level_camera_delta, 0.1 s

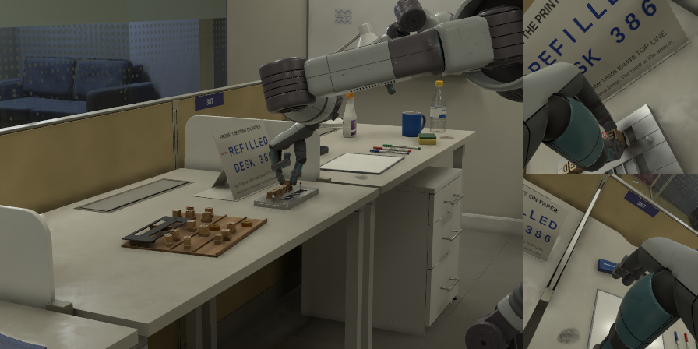R 331 268 2579, 0 100 0, -81 0 59, 119, tips 21 -14 152, 30 130 154, 6 130 155. L 71 506 2365, -1 98 -17, 92 -6 -39, 3, tips 22 -41 153, 24 -74 155, 9 -56 79. Base. Camera 555, 0 20 98, 100 0 0

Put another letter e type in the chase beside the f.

R500500500i500500500 L499502502501500500497t502487496i502513496m500500500 B500500500
